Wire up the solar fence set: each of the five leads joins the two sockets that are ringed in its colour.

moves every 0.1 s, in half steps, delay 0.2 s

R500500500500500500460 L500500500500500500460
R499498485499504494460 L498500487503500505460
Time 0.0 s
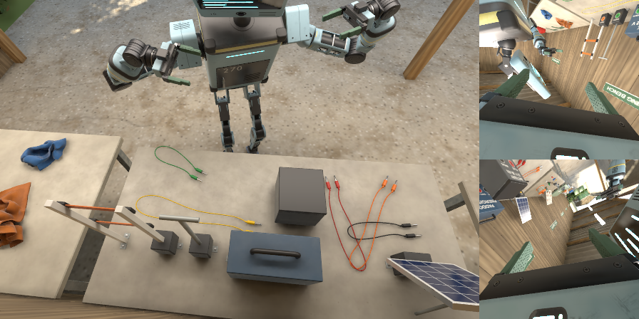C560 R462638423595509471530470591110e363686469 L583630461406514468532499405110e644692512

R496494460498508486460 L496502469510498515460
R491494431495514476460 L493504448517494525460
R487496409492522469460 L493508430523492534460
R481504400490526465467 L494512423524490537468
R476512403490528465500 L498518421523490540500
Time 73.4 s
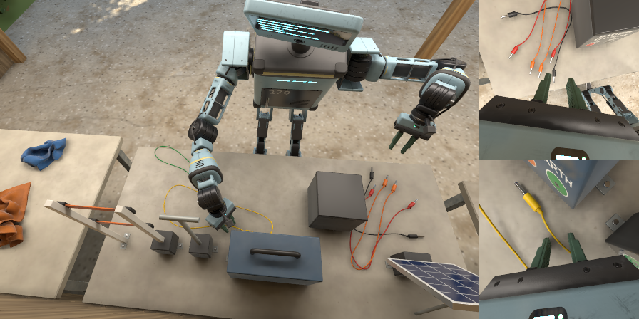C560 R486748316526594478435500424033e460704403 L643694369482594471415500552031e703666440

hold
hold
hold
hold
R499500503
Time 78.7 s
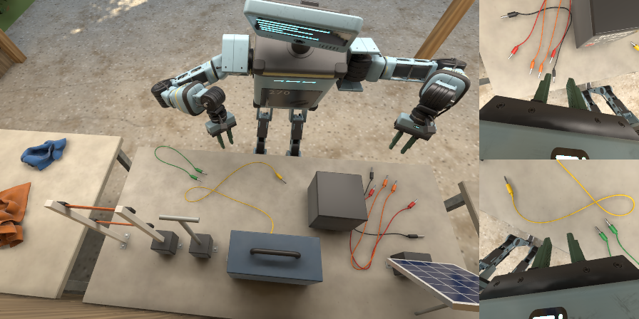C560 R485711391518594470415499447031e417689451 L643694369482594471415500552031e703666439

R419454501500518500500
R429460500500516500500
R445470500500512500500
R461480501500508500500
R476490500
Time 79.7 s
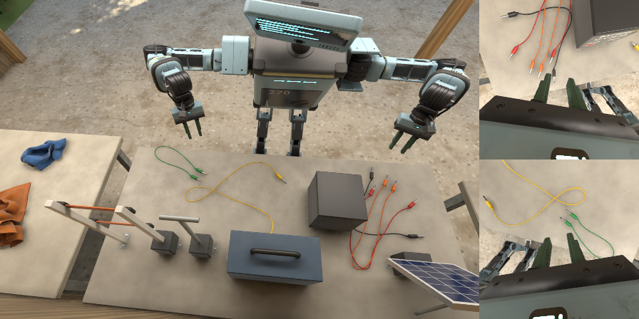C560 R454694391511594467405500468031e413665474 L643694369482594471415500552031e703666439

R500500500500502500500 B500498500
B500494500
B500488500
B500482500
B500476500
B501471500
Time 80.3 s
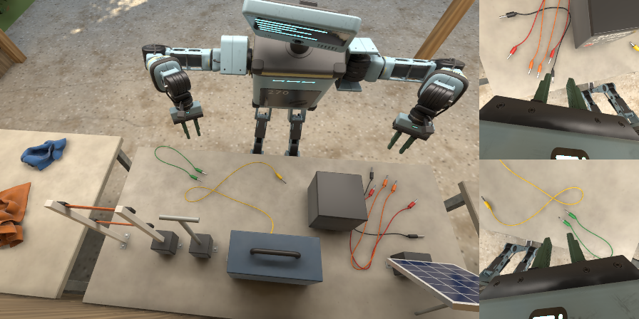C560 R453694392510594467405499469031e410665474 L642694369482594471415500552031e700666440

B501468500
B500466500
B500466500
B500467500
B501468500
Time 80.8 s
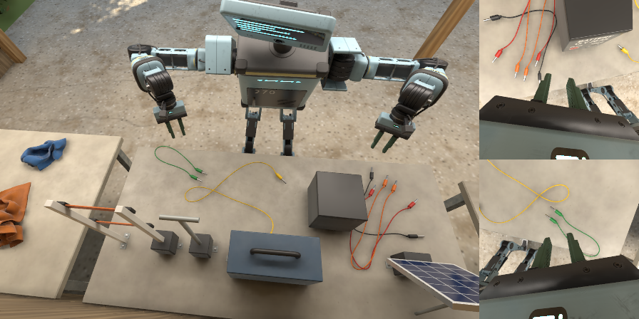C560 R436694393510594467405499469031e394665476 L625694371482594471415500552031e684666441

R502500499 B501471500
B500475500
B500480500
B500486500
B500493500
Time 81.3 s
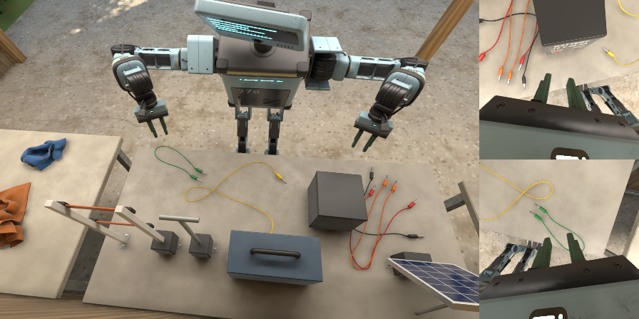C560 R419694395511594467405500469031e377665477 L608694372482594471415500552031e668666443

hold
hold
hold
hold
hold
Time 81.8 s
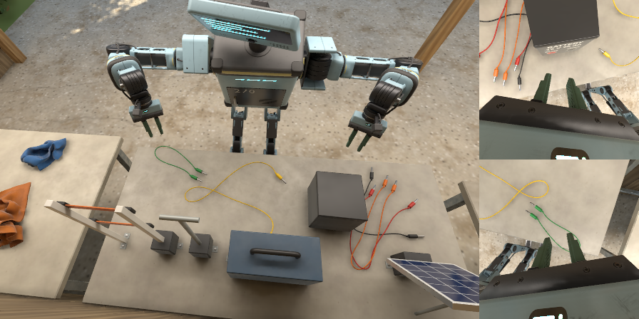C560 R415694395510594467405500469031e374665478 L604694373482594471415500552031e664666443

L506504499500490500500
L514508498500480500500
L519512498500472500500
L523514498500464500500
L525516497498460501500
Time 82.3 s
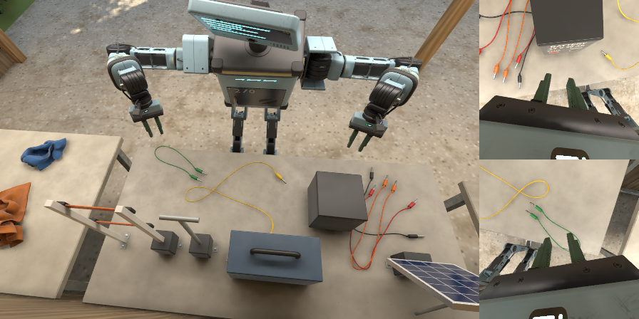C560 R415694395510594467405500469031e374665478 L606695373485594470411500546031e664667444

L525516497498460501500
L525516497500462500500
L526516494500462500500
L526516494500460500500
L527516496500460500500
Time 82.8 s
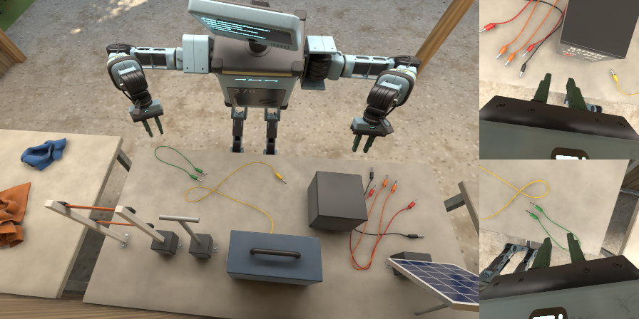C560 R415694395510594467405500469031e374665478 L612699372495594465401500515031e665667447

L525514497500462500500
L525514497500462500500
L526514494497460499500
L526516494497460499500
L526516494500460500500
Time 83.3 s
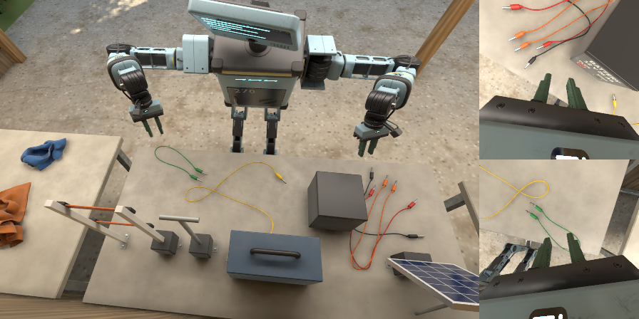C560 R415694395510594467405500469031e374665478 L620703371509594466403500474031e665668447

L526514494500462500500
L526514494500462500500
L525514492499460498500
L525514492499460498500
L525514492500462500500
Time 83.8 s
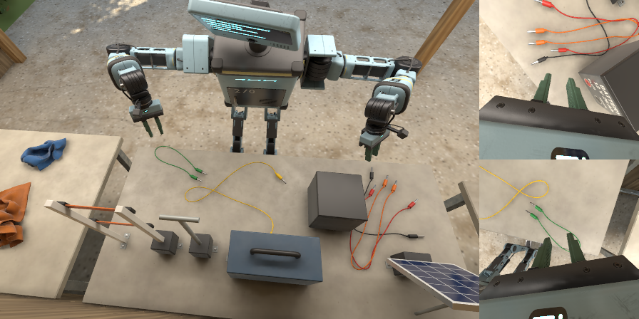C560 R415694395510594467405500469031e374665478 L627708369522593471420500440031e664668444

L526514494500462500500
L525516492499460498500
L525516492499460498500
L525514492500462500500
L525514492500462500500
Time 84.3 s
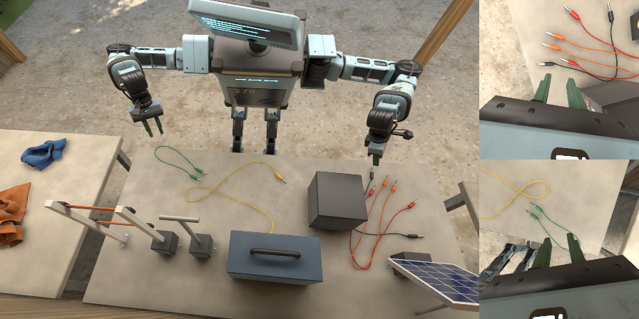C560 R415694395510594467405499469031e374665478 L633711367531593479445500417031e663669439

L525516492499460498500
L524516491501460497500e494498478
L523516491500462500500e494494478
L523514491500462500500
L523516491500462500500
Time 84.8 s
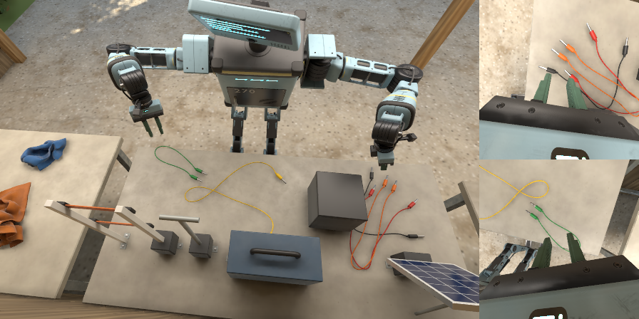C560 R415694395510594467405500469031e374664478 L641716365538592494483500401031e661669434

L522516490499462498500
L522518490501460497500
L522518490502460499500
L520520491500462500500
L521520492499462498500
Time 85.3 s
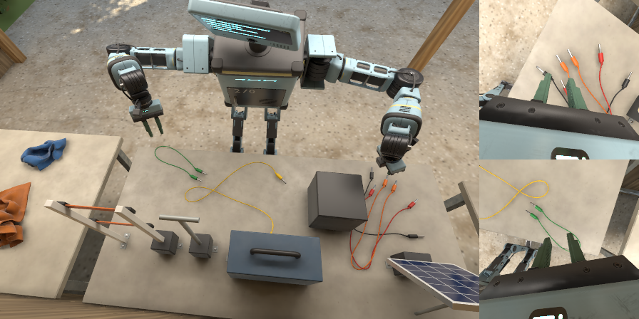C560 R415694395510594467405499469031e374665478 L647720362539592509521500402031e659669428

L520520491499462498500
L518522491500460500500
L516524492500460500500
L516524492500462500500
L513526494500462500500
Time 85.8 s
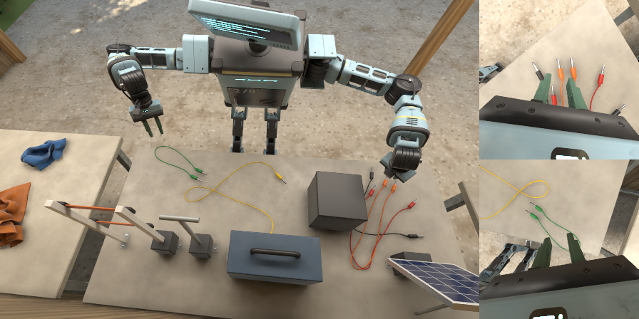C560 R415694395510594467405500469031e374665478 L652726360534591523555500417031e656671422

L512524497500466500500
L508520498502474499500
L504514500501480497500e494498492
L501510502499488498500
L501504502498494501500
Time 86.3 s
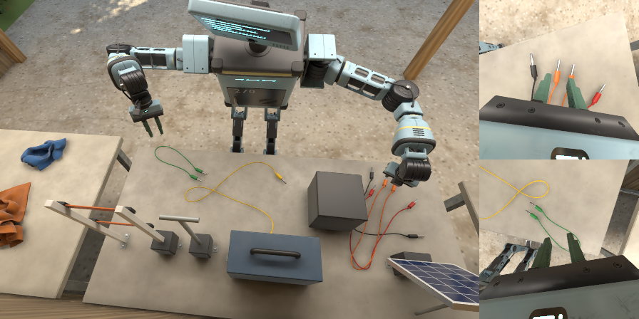C560 R415694395510594467405500469031e374665478 L656733359525591533579500439031e653674417

hold
hold
hold
hold
L500520500
L498542501502498499500
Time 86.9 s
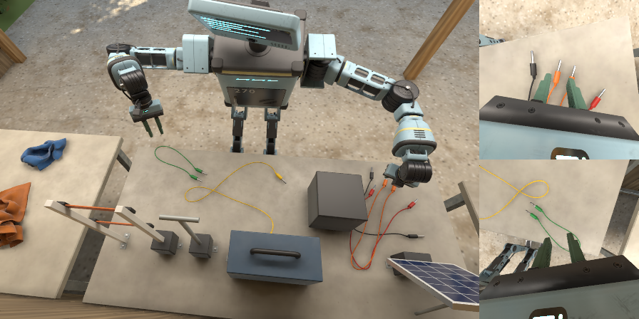C560 R415694395510594467405500469031e374664478 L656734359523591534583500444031e653673416

L498554501
L500556500
L500544500
L500528500
L500514500
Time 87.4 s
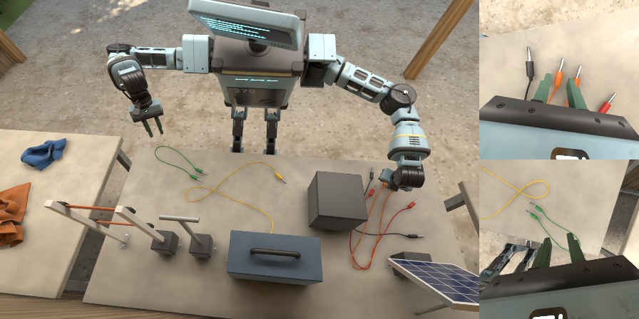C560 R415694395510594467405500469031e374664478 L656745359523591535584500445031e652677415

L500506500
L500504500
hold
hold
L500504500500500500469
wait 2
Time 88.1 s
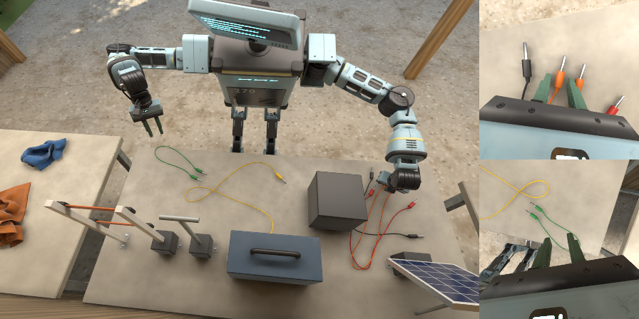C560 R415694395510594467405500469031e374664478 L656748359523591535584500445031e651678414

hold
hold
hold
L503498501
L503486501
L500460500
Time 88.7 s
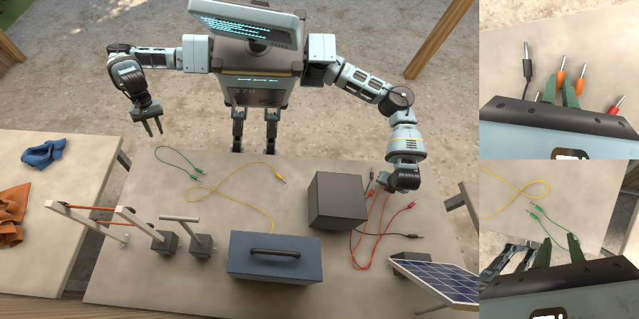C560 R415694395510594467405500469031e374664478 L655748359523591535584501445013e651678414

L498428501
L500430500
L500462500
L500490500
hold
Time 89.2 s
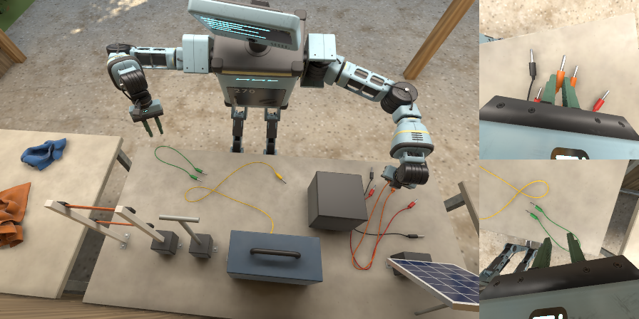C560 R415694395510594467405499469031e374664478 L656736359523591535584500445013e653675416

hold
hold
L493480490500506500500
L486456476500514500500e490480485
L475434461500522500500
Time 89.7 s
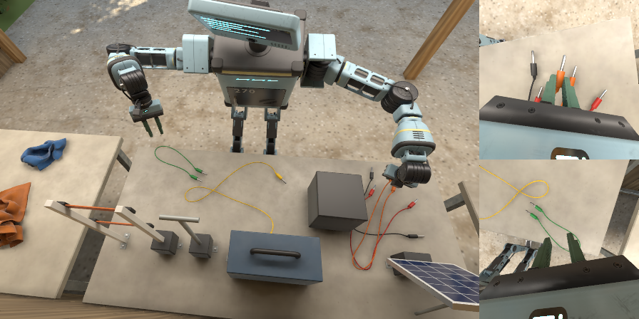C560 R415694395510594467405500469031e374664478 L656735359523591535584500445013e653675416

L466420452500528500500
L459418446500530500500
L456422445500532500500
L451428444500534500500e460456457
L446434442500536500500e454438460
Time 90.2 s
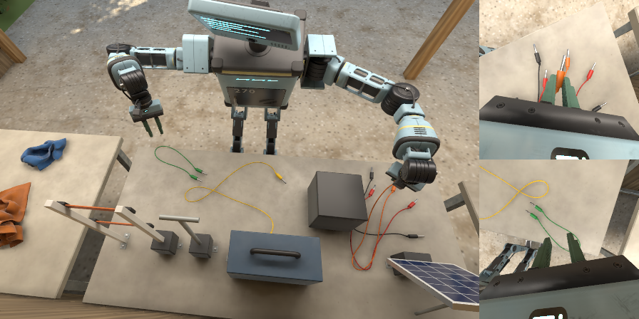C560 R415694395510594467405499469031e374664478 L648717348530591529570500429013e648669408

L442442439499536498500e449442458
Re499504498 L441454437497536499500e446458461
L439462438500538500500e443474460
L435460433498538501500e436472459
L431476435500536500500
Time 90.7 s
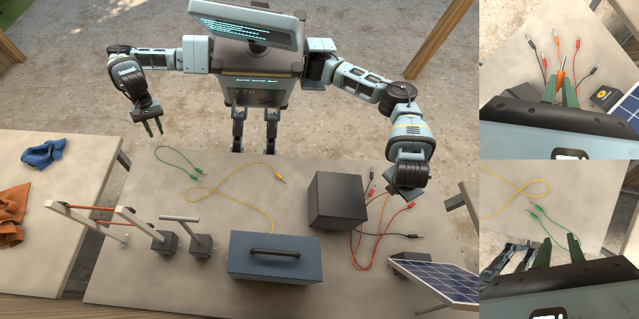C560 R415694395510594467405500469031e374665477 L632699330538591516539500408013e635656396

L427472435497536499500
L428478441497538499500
L427482449500538500500
L423488459500536500500
L421494469497536499500
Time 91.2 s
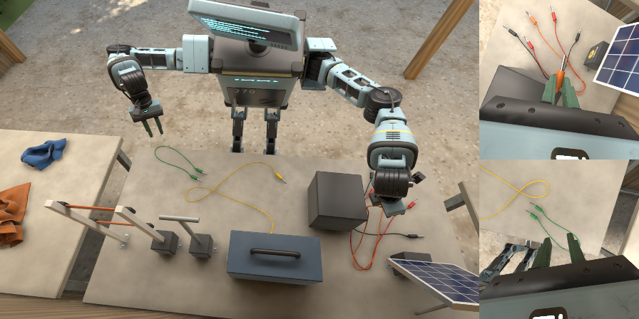C560 R415694395510594467405499469031e374665478 L614692314541591503508500400013e616651386

L417498480498536501500
L415500489500536500500e475492494
L413502495500538500500e478488495
L411502500500538500500
L414504506500536500500
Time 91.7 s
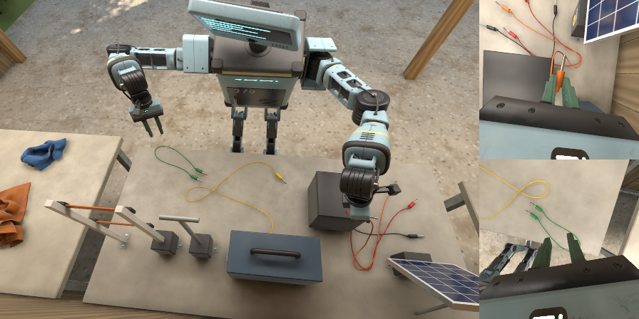C560 R415694395510594467405500469031e374665478 L590691307540591487470500405013e604650382

L417504511500536500500
L423506515501536502500
L427510519501536502500
L430518529500536500500e505498502
L434526538500536500500
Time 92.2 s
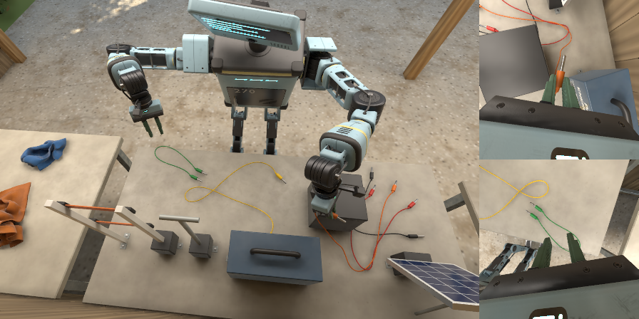C560 R415694395510594467405500469031e374665478 L567692309532591475439500421013e601649381

L436534548500536500500
L437544554500536500500
L438552556500538500500
L439554553503538501500
L439558544503536501500
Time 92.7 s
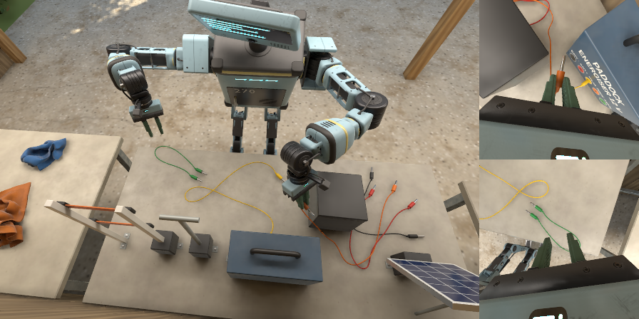C560 R415694395510594467405500469031e374665478 L549701322522591464415500447013e603651381

L437558535500536500500
L433562523500536500500
L431564513500536500500
L428568503500536500500
L427568495500536500500
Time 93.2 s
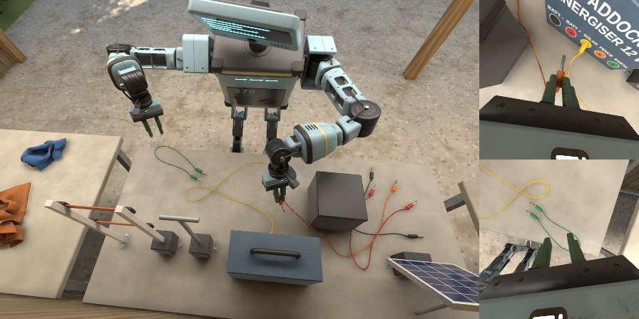C560 R415694395510594467405499469031e374665478 L531717332508591460402500480013e601659379

L434560469500528500500
L447550444498522501500e442530494
L466540432498514501500e447524496
L482530435498508501500e457522498
L494522450500506500500
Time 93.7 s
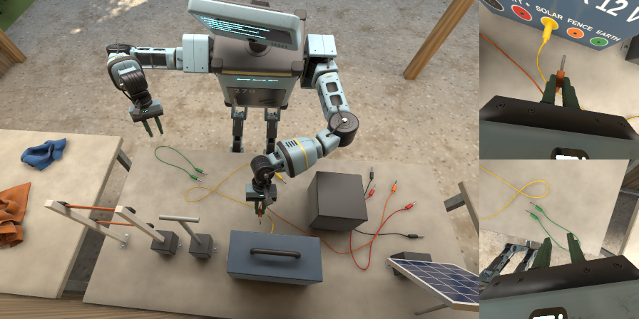C560 R415694395510594467405499469031e374665478 L514734324497591460400500507013e587670377

L497512466
L499508483498502501500
L501502493
hold
hold
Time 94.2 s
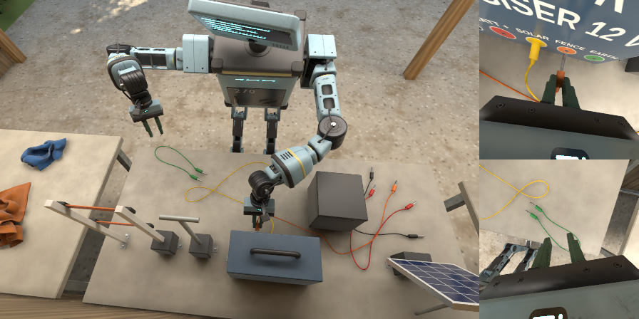C560 R415694395510594467405499469031e374665478 L512739314495591459401500511013e579674377

hold
hold
L498504496502502499500
L497506493504504500500
L495506494
L497502495500502500500
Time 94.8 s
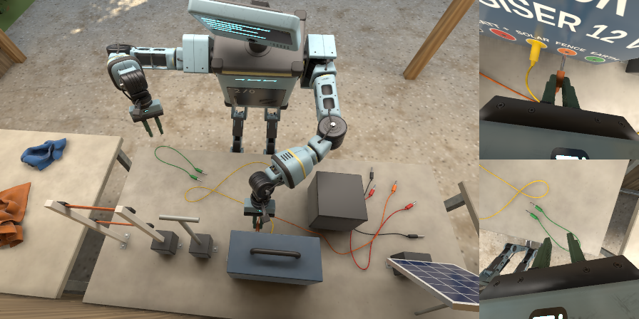C560 R415694395510594467405500469031e374665478 L512739313495592460401500512013e579675377

L498500492
L499498489
L498500487
L499500485
L499500483
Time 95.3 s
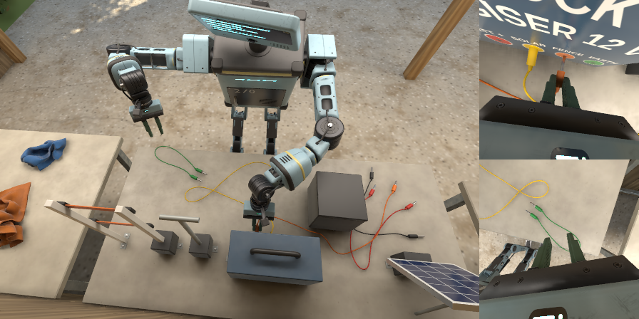C560 R415694395510594467405499469031e374665478 L511740312495592461401500513013e577675377

L498500481
L498500481
L499500480
L499500480
L499500479
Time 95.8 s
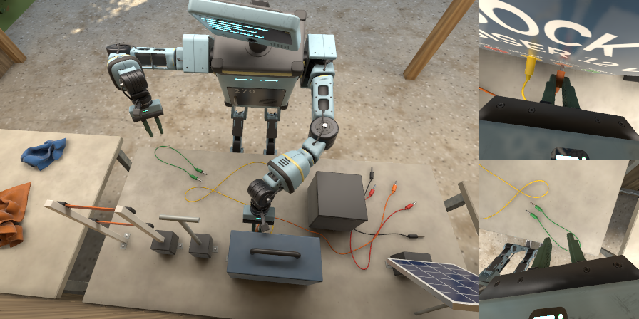C560 R415694395510594467405499469031e374665478 L511740307495592462401500513013e573676377

L499500474
L497500470
L497500470
L499500470
hold
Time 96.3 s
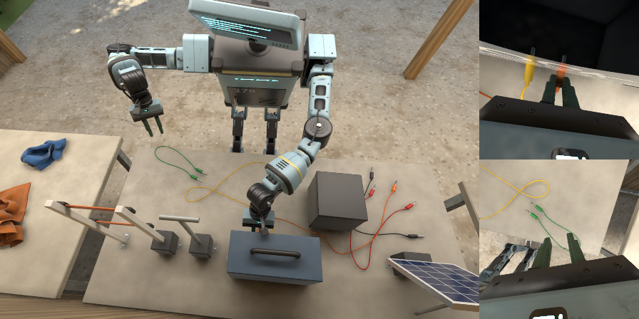C560 R416694396510594467405499468031e374665478 L510740304495593463401500513013e568677378

hold
L499500480
L500500491
L501498497
L501498502
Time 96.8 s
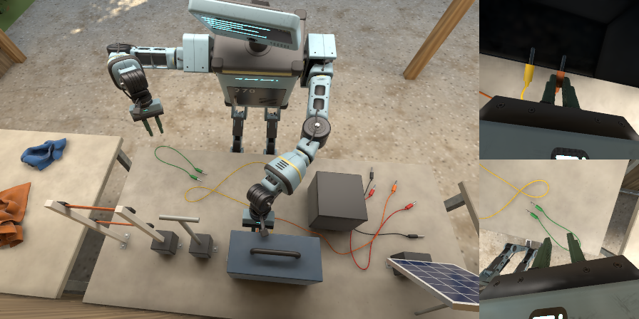C560 R416694396510594467405499469031e374665478 L510740304495593464401500513013e566678378

L501498502
hold
hold
L501498502500500500518
hold
hold
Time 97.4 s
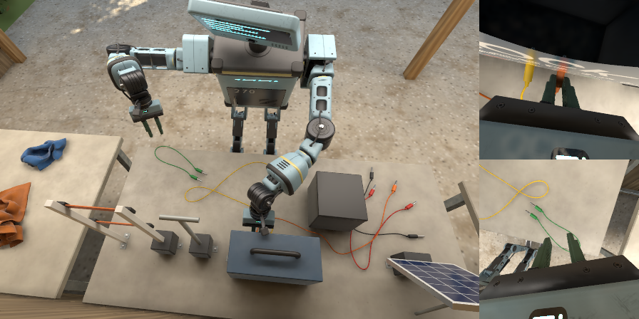C560 R415694395510594467405500469031e374665478 L510740304494592462401500513013e570677378

hold
L501488506e510484498
L502466514
L512444525500492500500
L530432535500480500500
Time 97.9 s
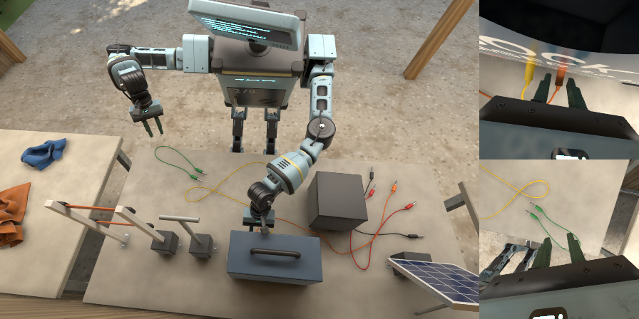C560 R415694395510594467405500469031e374665478 L511739305495592462401500513031e571676378

L545430534500470500500
L550442530500466500500
L551452524500464500500e536466501
L552458522502462499500e530466503
L552462520502462499500
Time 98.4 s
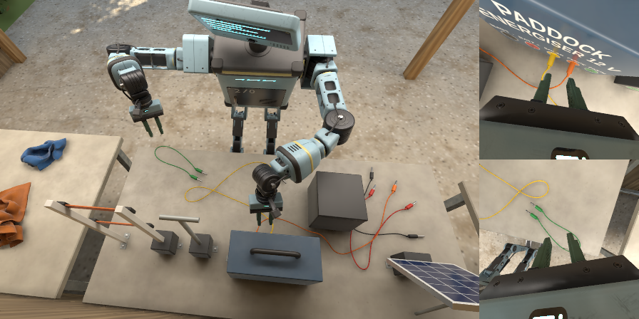C560 R416694395510594467405500468031e374665478 L520722313503592460400500493031e583666377

L552466517500462500500
L554468516500462500500
L554468516501464502500
L556472515503464501500
L557472513502462499500e523480507
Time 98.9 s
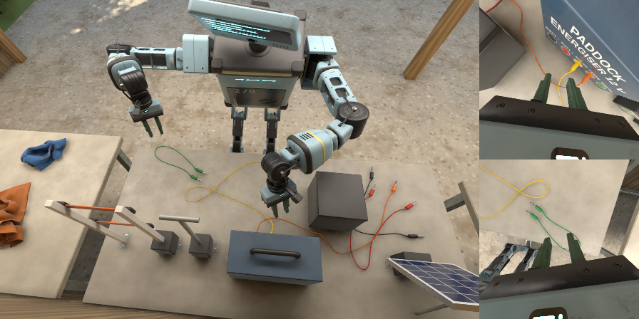C560 R415694395510594467405500469031e374665478 L534711318517592463409500458031e592659378

L557474513499462498500e523482507
L560476514500464500500e530488508
L560478514502464499500e528490509
L561480513502462499500e527486509
L561482511500462500500
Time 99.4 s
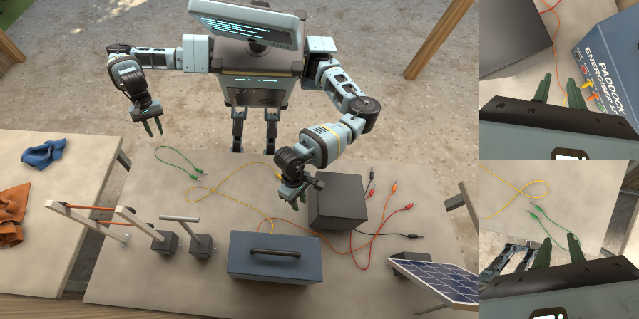C560 R415694395510594467405500469031e374665478 L550704322528592471429500430031e600654380

L561484511500464500500
L563484512500464500500
L563486512500462500500e528484511
L565486511502462499500e527476516
Re501498502 L567488510502464499500e526472517
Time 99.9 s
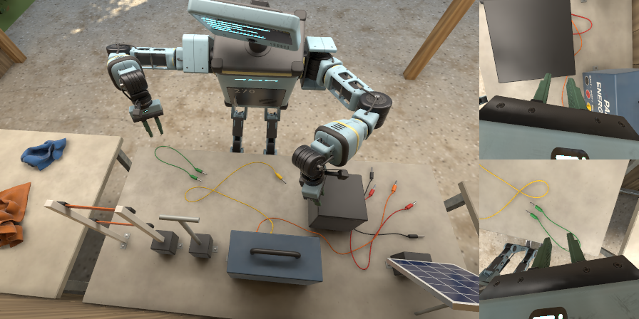C560 R415694395510594467405500469031e374665478 L567699325536592483458500409031e608652382

L567490510500464500500e528478518
L568496512500462500500e531486518
L570494511500462500500e526480518
L570498511502464499500e526488517
L570500511500464500500e529500515
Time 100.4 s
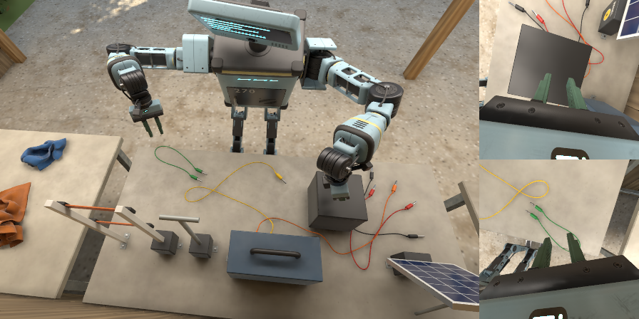C560 R415694395510594467405500469031e374664478 L585696328540592497493500400031e616646387

L572504512500464500500e531506514
L575510513502462499500
L572510512500462500500
L573518514500464500500
L574522516500464500500
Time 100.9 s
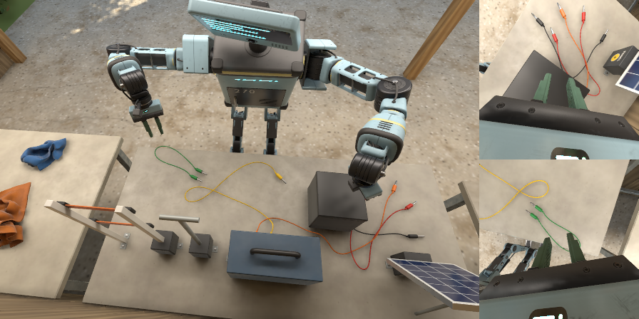C560 R415694395510594467405500469031e374665478 L603696331539591510524501403031e624646392

L574528516502464499500
L573536518502464499500e527518514
L568548521499462498500e528518518
L562556524499462498500
L551572529500464500500
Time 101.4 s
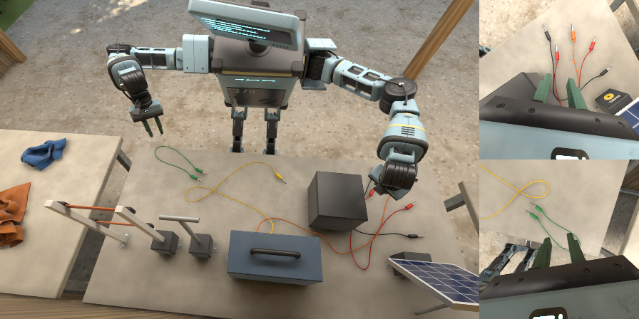C560 R415694395510594467405500469031e374665478 L623702335533591524557501418031e632651396

L539582530500464500500
L524584531500468500500
L508576527500474500500
L500560522500482500500
L498542514500490500500
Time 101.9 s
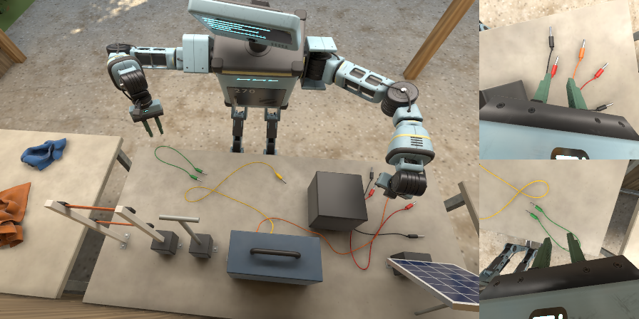C560 R415694395510594467405500469031e374664478 L637721343524591534582500442031e640661400

L497526508500496500500e502506499
L497512504500498500500e499498498
hold
hold
hold
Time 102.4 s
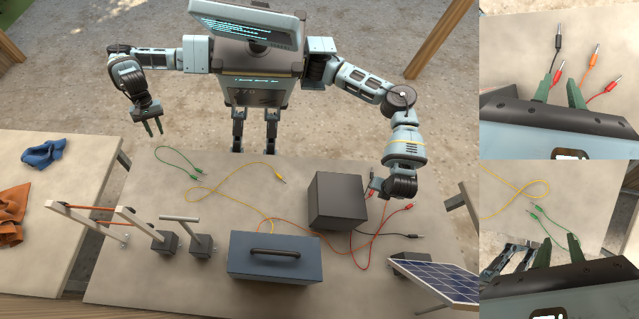C560 R415694395510594467405500469031e374665478 L638734348520591537588500453031e641665401

hold
L501518502500502500500
L500536504
L500548504500504500500
L501550502
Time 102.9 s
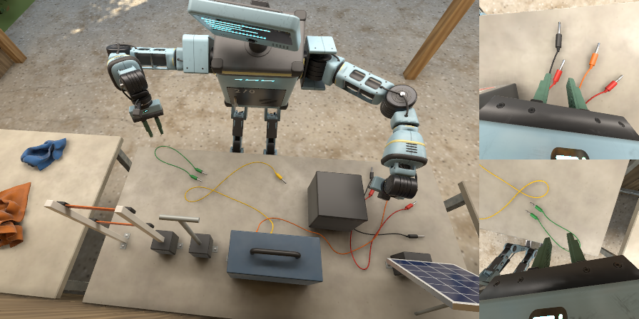C560 R415694395510594467405500469031e374665478 L637735348520591537588500452031e641665401

L501542502
L500526500
L500514500
hold
hold
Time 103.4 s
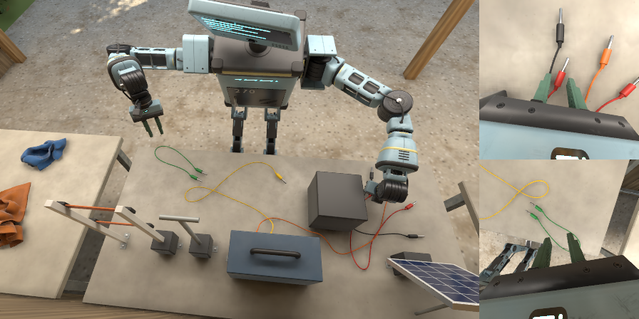C560 R415694395510594467405500469031e374665478 L638746349520591536587500451031e640670400

L500500500
hold
hold
L500500500500500500480
hold
hold
